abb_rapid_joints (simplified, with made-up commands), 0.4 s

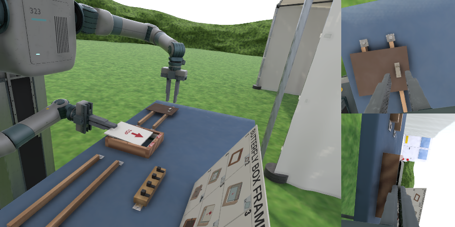R joints -5 9 -82 115 -87 -83 164, 342 53 45, 100 -1 -9, 9 0 100, 4. L joints 75 74 -89 121 80 -81 -45, 462 422 84, 0 0 -100, 100 -5 0, 31. Torso joints 657. Base. Camera 769 -613 434, -26 89 -37, 94 32 10
T_ROB_R: MoveAbsJ [-5.3,9.2,-82.3,115.2,-87.0,-83.4,163.8], v10, fine, tool0;
T_ROB_R: g_MoveTo 4.0;
T_ROB_L: MoveAbsJ [75.5,74.4,-88.7,121.2,79.8,-81.2,-45.3], v10, fine, tool0;
T_ROB_L: g_MoveTo 31.1;
Set_torso [656.8];
Set_base [0.0,0.0,0.0];

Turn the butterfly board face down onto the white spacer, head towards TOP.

T_ROB_R: MoveAbsJ [-5.2,9.2,-82.4,114.6,-87.4,-83.4,164.6], v10, fine, tool0;
T_ROB_R: g_MoveTo 14.0;
Set_base [0.1,0.0,0.0];
